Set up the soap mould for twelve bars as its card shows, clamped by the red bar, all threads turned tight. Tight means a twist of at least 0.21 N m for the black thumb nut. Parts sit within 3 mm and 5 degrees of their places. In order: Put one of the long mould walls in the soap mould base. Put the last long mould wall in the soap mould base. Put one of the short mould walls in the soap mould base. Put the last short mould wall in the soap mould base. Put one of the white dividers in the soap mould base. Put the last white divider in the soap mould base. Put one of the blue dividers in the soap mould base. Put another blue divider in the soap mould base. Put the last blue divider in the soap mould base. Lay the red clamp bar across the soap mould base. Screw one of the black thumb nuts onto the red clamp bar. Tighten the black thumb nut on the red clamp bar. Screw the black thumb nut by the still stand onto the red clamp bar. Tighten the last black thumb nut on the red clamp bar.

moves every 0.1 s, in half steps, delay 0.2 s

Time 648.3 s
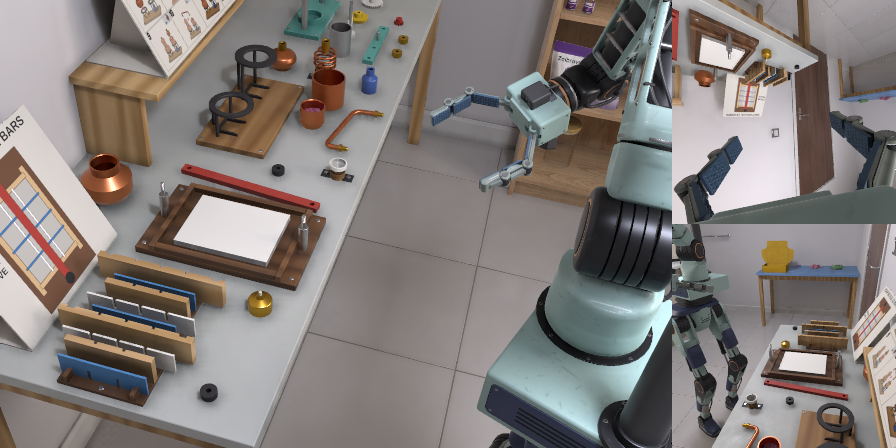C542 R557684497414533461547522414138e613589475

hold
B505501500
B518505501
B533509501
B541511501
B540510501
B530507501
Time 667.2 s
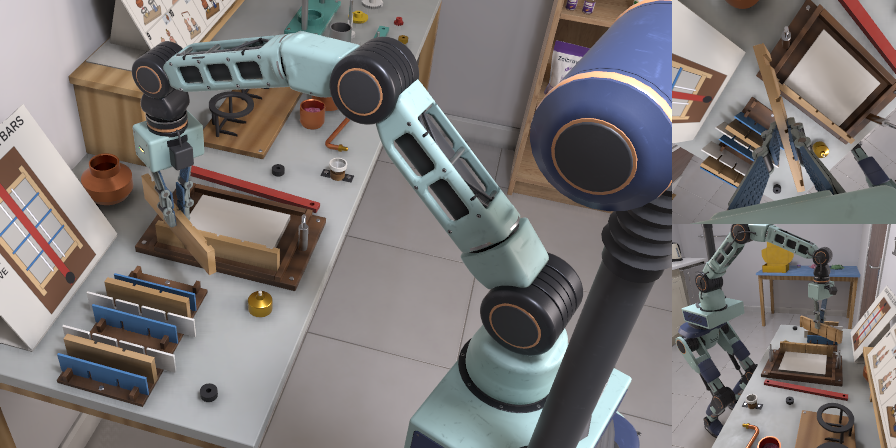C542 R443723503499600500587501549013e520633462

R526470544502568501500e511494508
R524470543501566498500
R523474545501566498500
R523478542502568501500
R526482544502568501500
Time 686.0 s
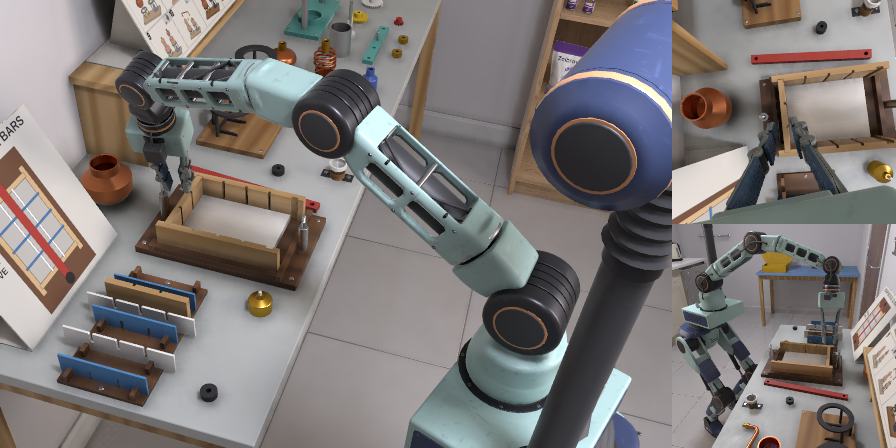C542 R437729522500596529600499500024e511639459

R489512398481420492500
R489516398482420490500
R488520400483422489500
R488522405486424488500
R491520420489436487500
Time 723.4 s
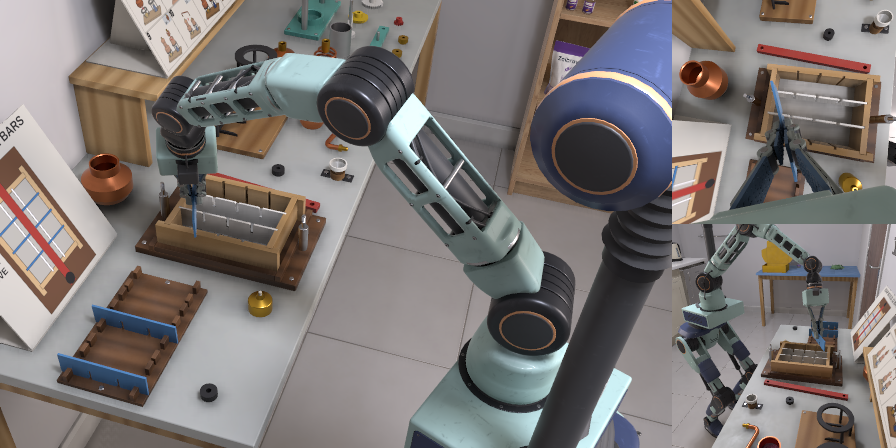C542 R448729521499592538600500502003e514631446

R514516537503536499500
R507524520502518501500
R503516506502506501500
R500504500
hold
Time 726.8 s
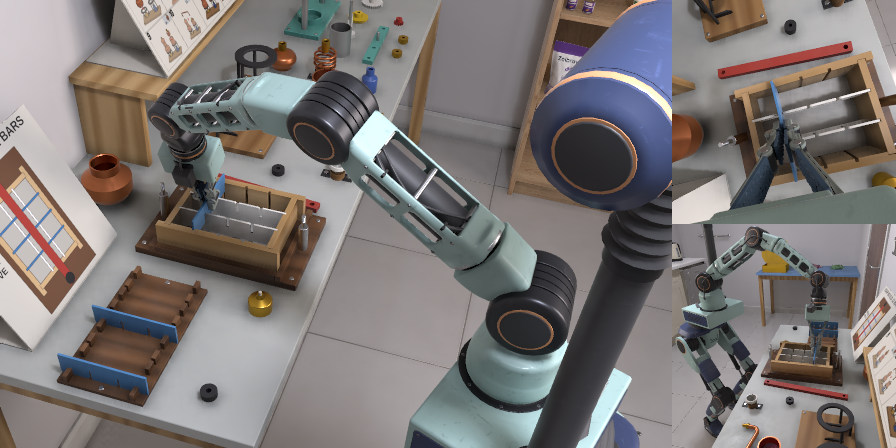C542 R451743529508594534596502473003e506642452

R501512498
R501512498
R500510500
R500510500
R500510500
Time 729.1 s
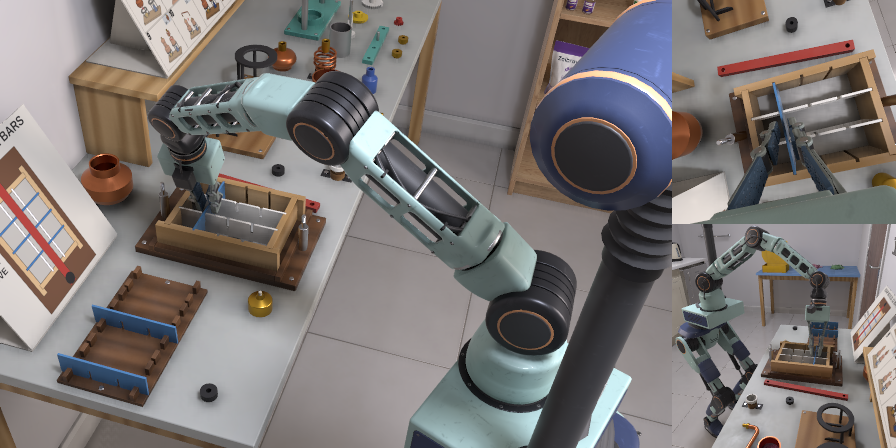C542 R450740527506594535597502477017e509638450

R466488404501434498500
R467494402498434499500
R467500402498434499500
R467504402498434499500
R466508399498432499500
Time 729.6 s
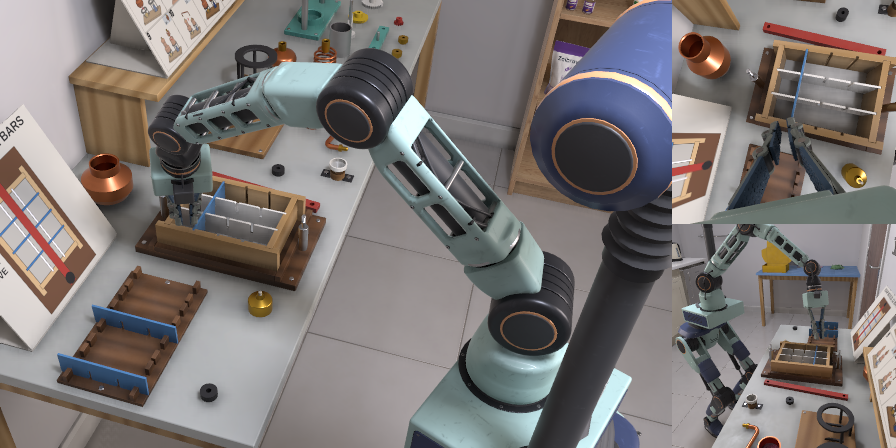C542 R442734504488593534595501531013e518625442

R469512403500432500500
R468516405500434500500
R468516405498436499500
R473518417498444499500
R477516433497452501500
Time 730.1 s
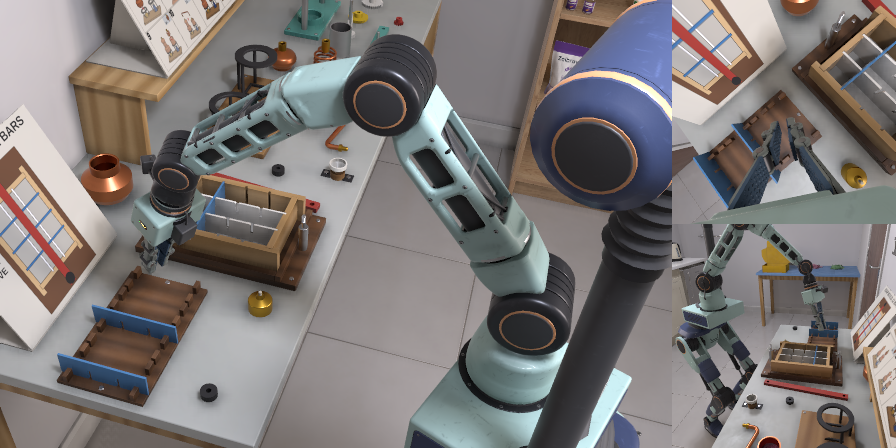C542 R433737477471593521558500582013e522621442

R485514453497466501500
R491512470499480502500
R497508485500492500500
hold
hold
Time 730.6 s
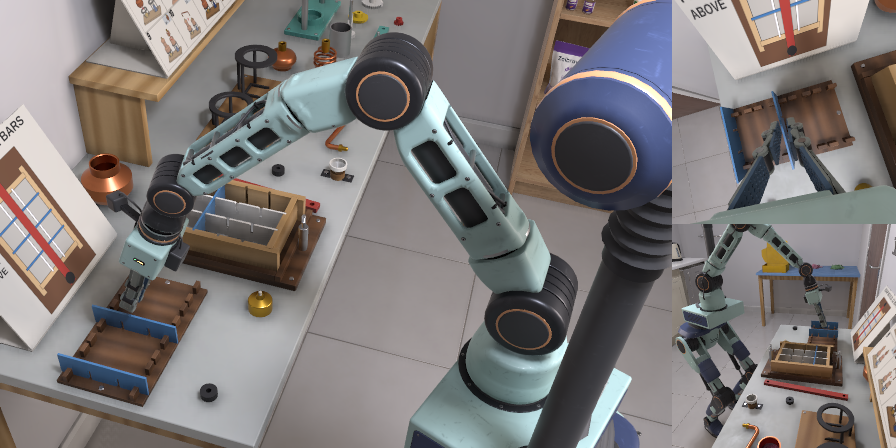C542 R429741463465593510528500596013e522623444

hold
hold
R500512500
R500524500
R501538498
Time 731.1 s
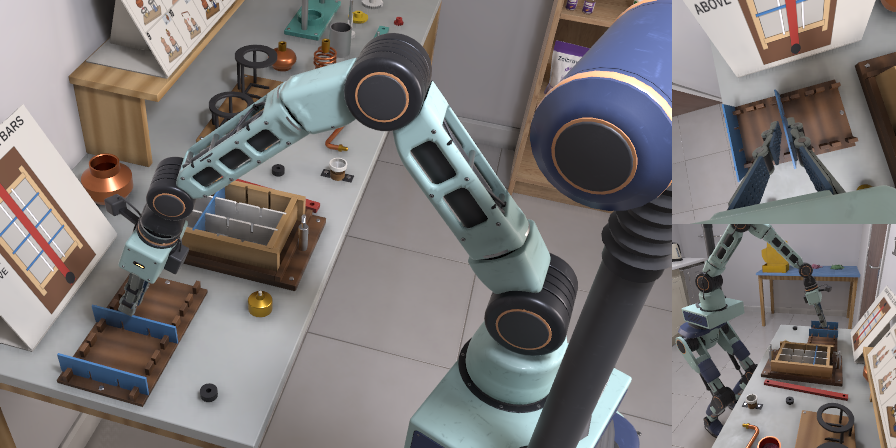C542 R429742463465593510528500596013e521623445

R501542498500498500500
R500536500
R502526501
R500514500
hold
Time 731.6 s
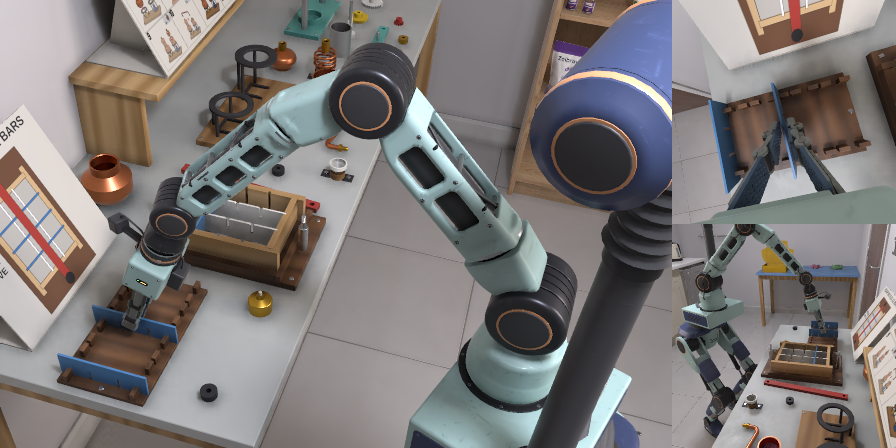C542 R429751463466593510527500596013e517627445

hold
R500500500500500500487
hold
R500500500
hold
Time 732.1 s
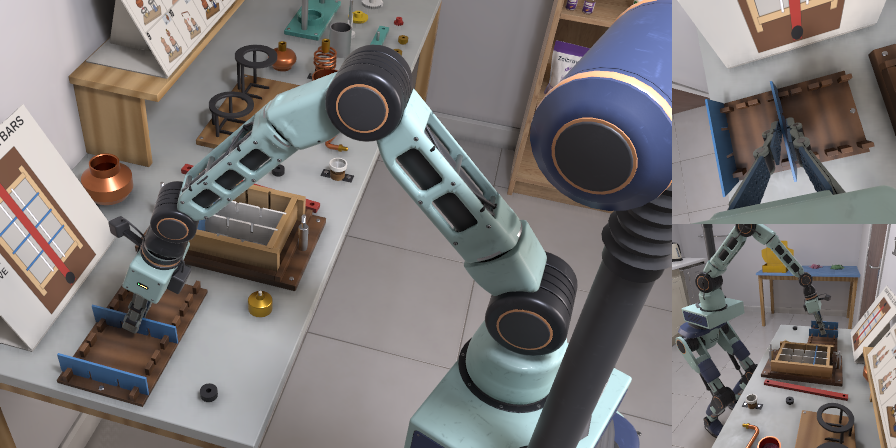C542 R429752463465593510527500596004e517627445

hold
hold
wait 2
R500484500
R501464503500502500500
R509446516500512500500
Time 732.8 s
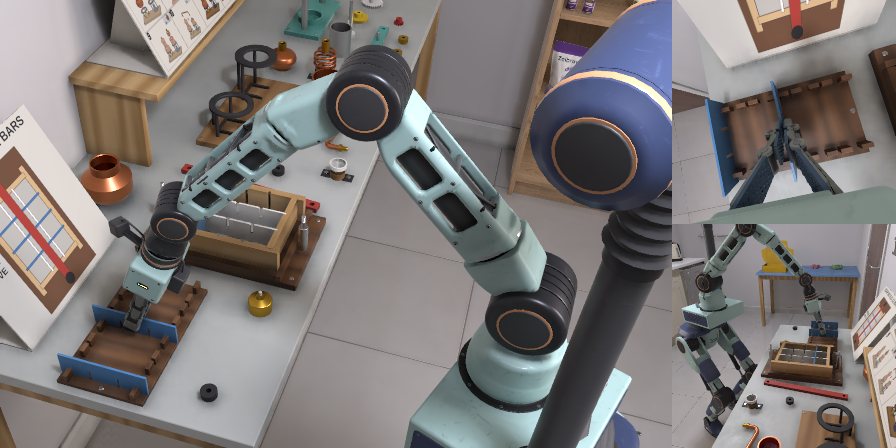C542 R428751463465593510527500596003e517627445

R518438537500526500500
R531444560500544500500
R541456579500558500500
R547466589502564501500
R549470593502564501500
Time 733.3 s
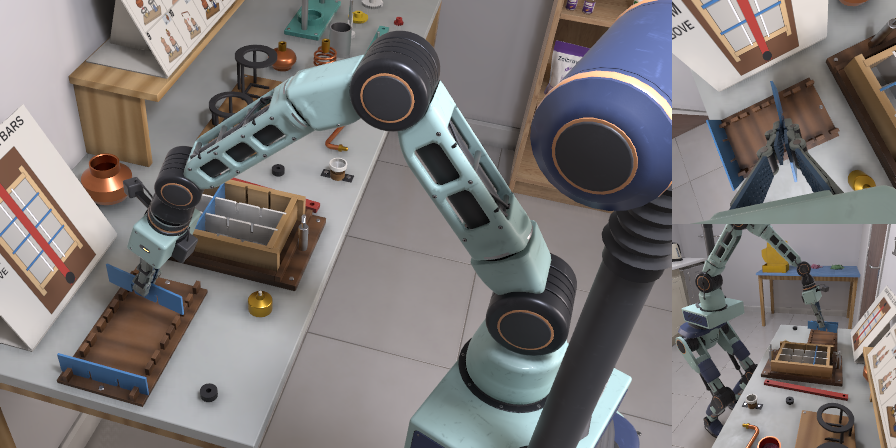C542 R435736475469593519555501583003e524620441

R548474592502566501500
R549480593503568499500
R549488593503566499500
R549492593503566499500
R550498591503566499500
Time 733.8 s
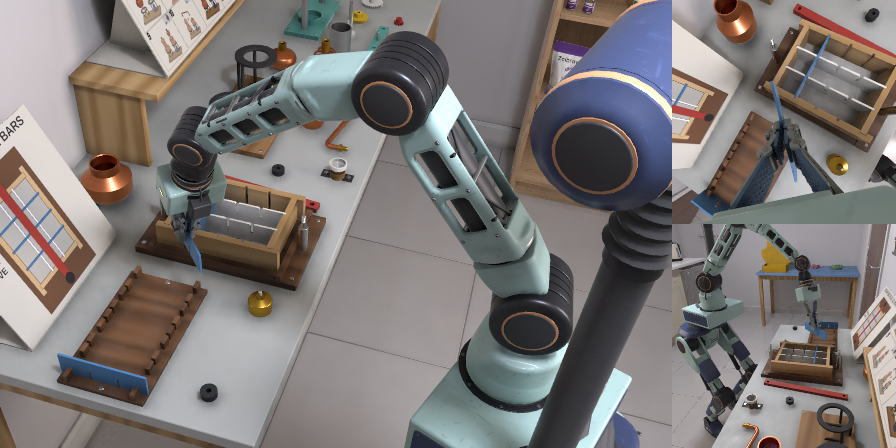C542 R449730501486593534594501535003e523620438

R549500590503564499500
R543504583504558500500e470532529
R538508569503550499500
R524518543503532499500
R511524522502516501500
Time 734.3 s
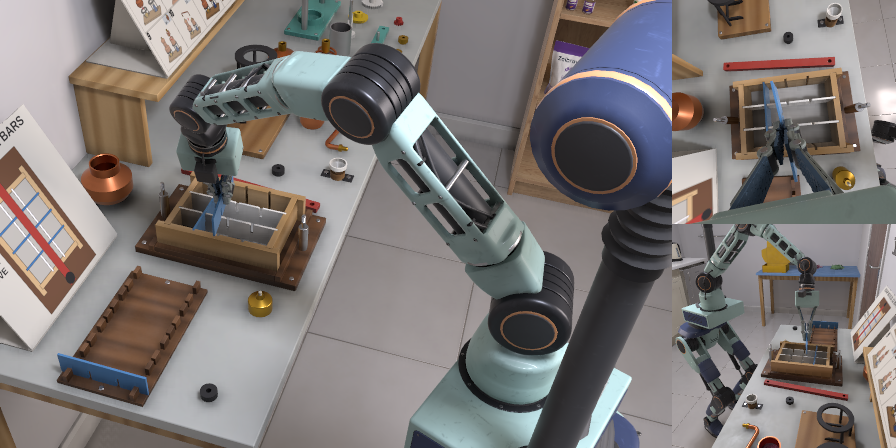C542 R461731523507593537598501479003e515628445

R503516506
hold
R500500500
R500500500
hold
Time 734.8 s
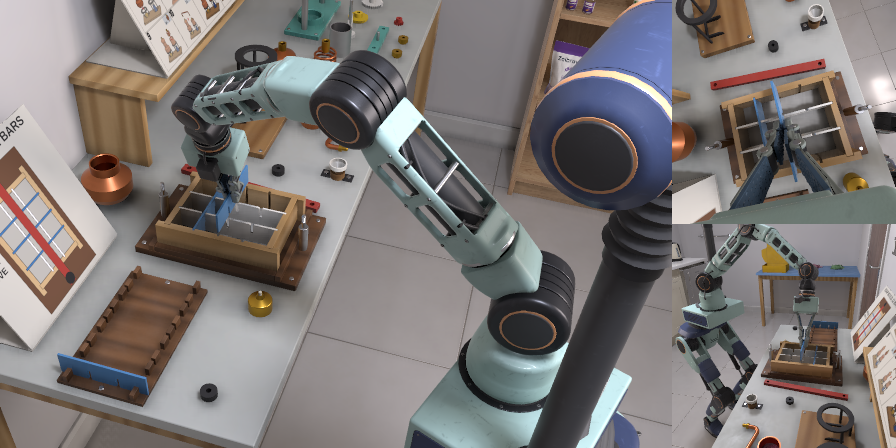C542 R463734526510592537596501472003e513631446

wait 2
R498502499
R497506501
R497510501
R502508501
R503506499
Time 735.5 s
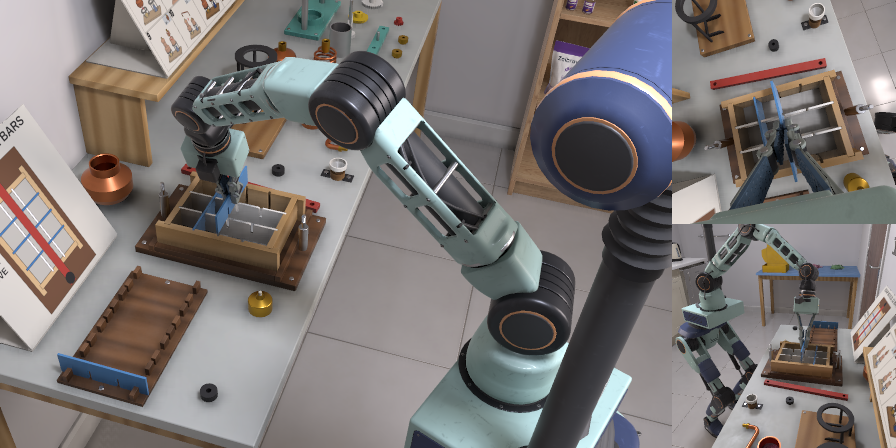C542 R462735526510592537596501473003e513631447

R500504500
R498504499
R499504497
R500504496
R499504497500498500500
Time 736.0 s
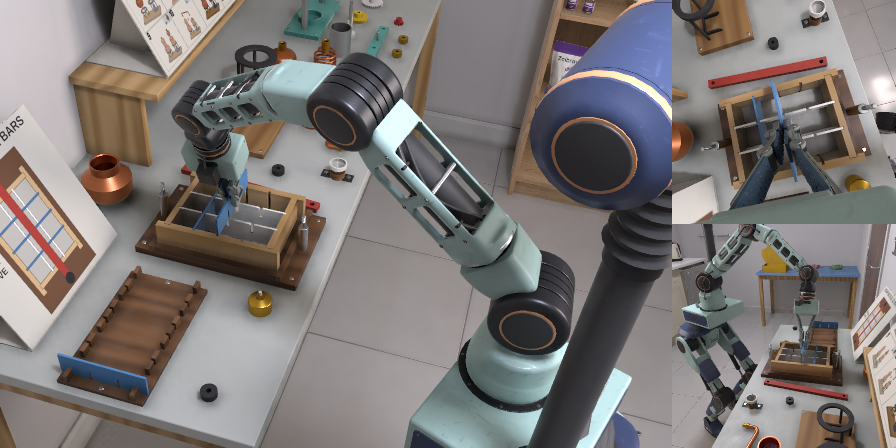C542 R462737526509592537596501473003e512632446

R498506499
R500506500497500501500
R502504501496502503500
R503506504495500502500
R501508503495500502500
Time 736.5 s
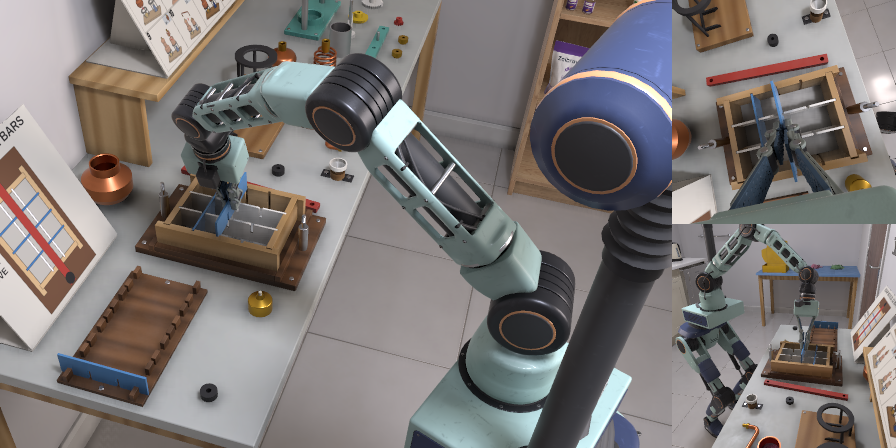C542 R462738526509593536596501473003e513632447

R501510503497500501500
R500510500
R500512500
R500512500
R500512500
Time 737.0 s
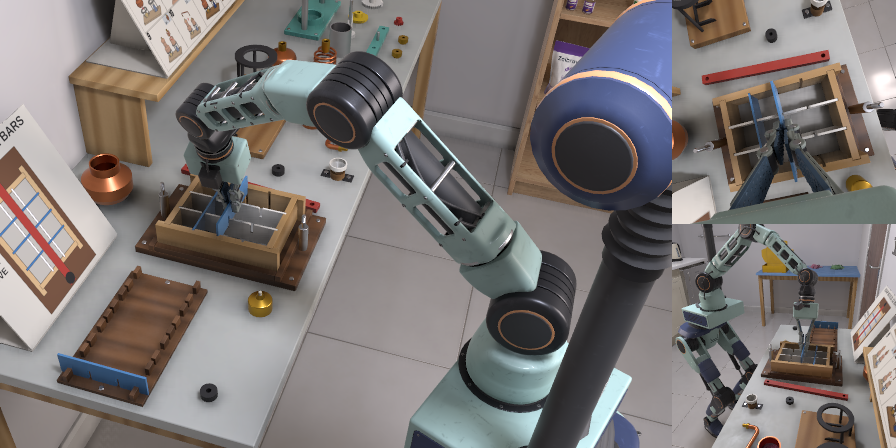C542 R462741526508594534596501473003e512633449

R501510498
R501510498
R500510500
R500512500
R500512500
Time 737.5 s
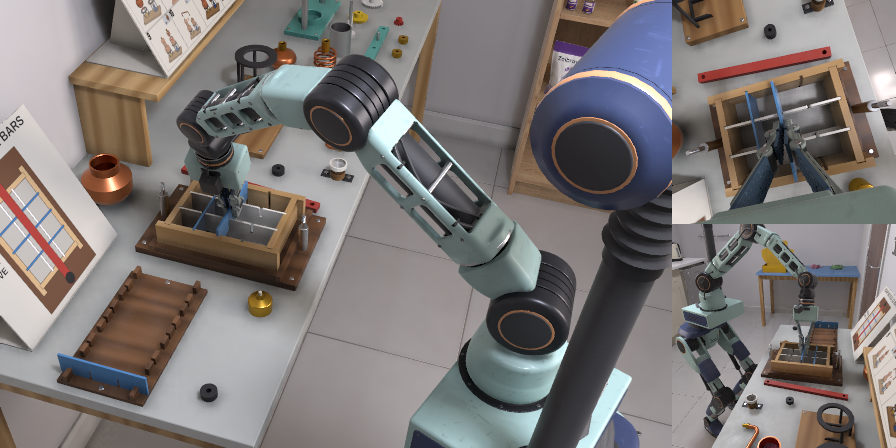C542 R462744526508594534596501473003e511634449

R500512500
R500512500
R500512500
R500508500
R501504498
